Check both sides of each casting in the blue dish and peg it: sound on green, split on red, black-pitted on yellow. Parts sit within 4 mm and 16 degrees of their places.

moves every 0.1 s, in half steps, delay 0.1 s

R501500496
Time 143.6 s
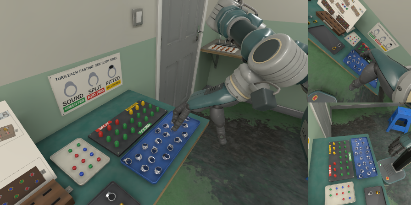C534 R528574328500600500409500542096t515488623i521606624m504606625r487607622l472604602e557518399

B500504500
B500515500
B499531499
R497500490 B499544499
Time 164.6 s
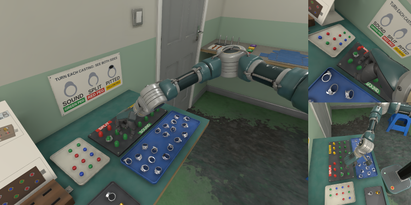C534 R475623375495600495408498540019t515523624i515570626m506544574r490540566l479539559e573555402

R573518484507452494500
R555516487504464495500
R530510490501480496500
hold
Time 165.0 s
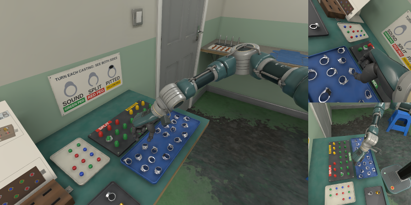C534 R490626373499600500400499506019t515524624i515570626m506544574r490540566l479539559e587554407

hold
R501500498500500500500
hold
R501512498e496498500
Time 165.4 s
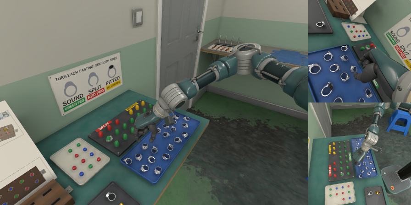C534 R491626372500600500400500503019t515524624i515570626m506544574r490540566l479539559e588554407

R500524500
R498528499
R501526498
R501522496
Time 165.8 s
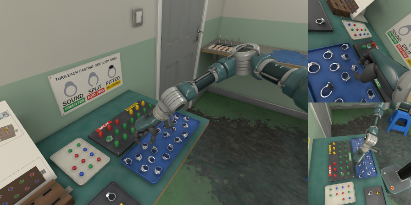C534 R491631373500600500400500503019t515524624i515570626m506544574r490540566l479539559e586555407

R501516496
R501506498
hold
R503504499
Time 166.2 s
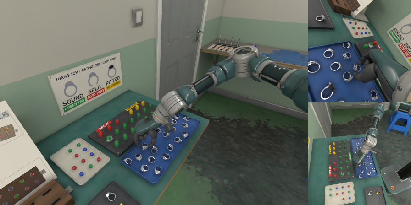C534 R491634373500600500400500503018t515524624i515570626m506544574r490540566l479539559e586557406

Ri499500500
hold
R503502497
R503500497
Ri500501500
R503500499
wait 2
Rt500503500i500497500
Rt500506500i500495500
hold
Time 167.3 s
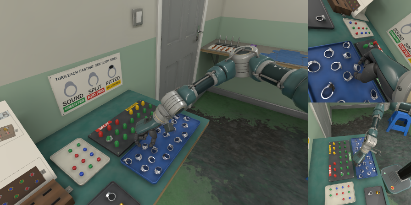C534 R491634373500600500400500503017t515525624i515570626m506544574r490540566l479539559e586557406

Rt500505500i500494500
Rt500504500i500493500
R503500497t500504500i501493500
Rt500501500i501495499
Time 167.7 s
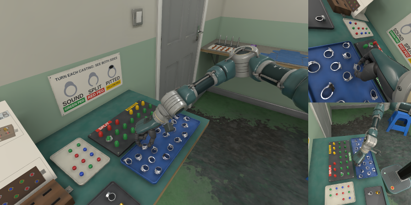C534 R491633373500600500400500503010t515530625i515567627m506544574r490540566l479539559e586557406

Rt500502499i501495498m500500499r500500499
Rl500500499
Rm500500498r500500498
Rl500500499
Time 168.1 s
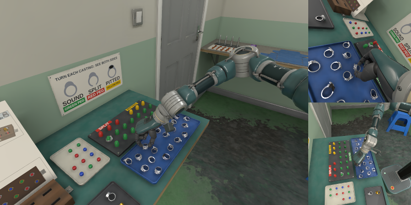C534 R491634373500600500400500503010t515530625i515565626m507544573r490540565l478539559e586557406

hold
hold
R501488498
R501478496498500499500
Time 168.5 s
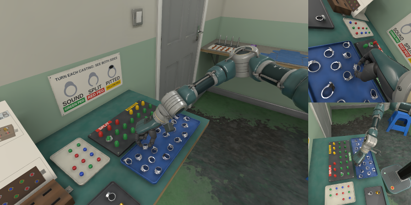C534 R492633373500600500400500503010t515530624i515565626m507544572r490540564l478539558e586557406

R498468488487502499500
R496464477473504498500
R495466468456506498500
R493470463444508495500
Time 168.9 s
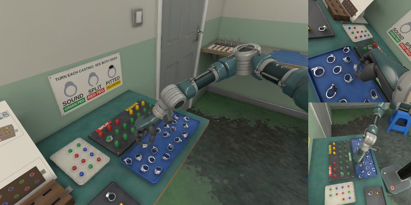C534 R491627369501599486400502505010t515529624i515565625m507544572r490540564l478539558e588555407

R491474462438510495500
R487472463435510496500
R485466466433510495500
R484456474431510494500
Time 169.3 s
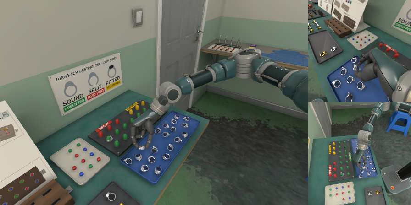C534 R489621360502583444401508509010t515529624i515565625m507544572r490540564l478539558e589559407

R483448483431510496500e509548495
R482440491431510496500e503546493
R478434500431510494500e500552489
R477432510431510494500e498566484
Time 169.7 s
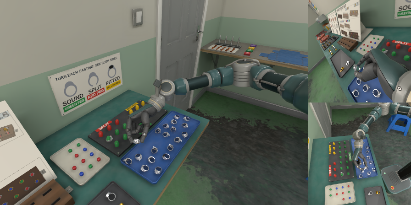C534 R485608357499546411402516510010t515529624i515565625m507544572r490540564l478539558e590568406

R479432522435510496500e495572479
R479434531439510496500e492570476
R482444529448508495500e490558477
R486458525461504495500e488542480
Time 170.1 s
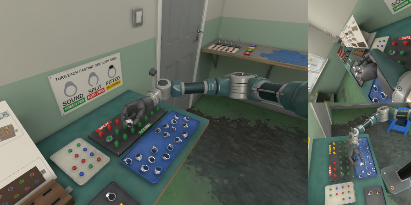C534 R480593362493503400403524508010t515529624i515565625m507544572r490540564l478539558e590581402

R493476512479502498500
hold
hold
hold
R500512485512498503500e493506495
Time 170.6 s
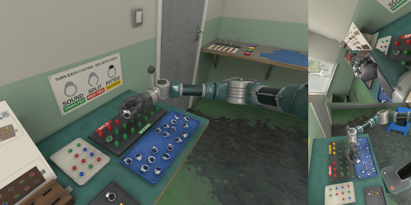C534 R478588365491490401404526506010t515529624i515565625m507544572r490540564l478539558e589587400

R498526473526494504500e490506494
R496540462541492505500e484496498
R495548459554490506500e482484502
R493554463560490506500e479476505
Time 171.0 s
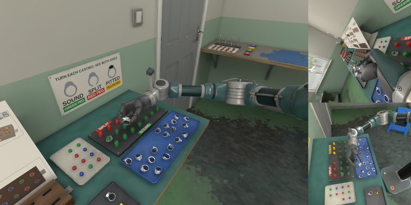C534 R478594361494506400403522507010t515529624i515565625m507544572r490540564l478539558e587587399

R490556470564488508500
R488554480564488508500
R487550490564488508500
R486546499565488509500
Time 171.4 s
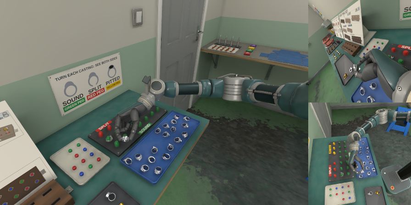C534 R476608355501548413401514507010t515529624i515565625m507544572r490540564l478539558e582582400

R483540506565488509500
R480532513564488508500
R479524520564488508500e469462496
R477516525565488509500e467458496
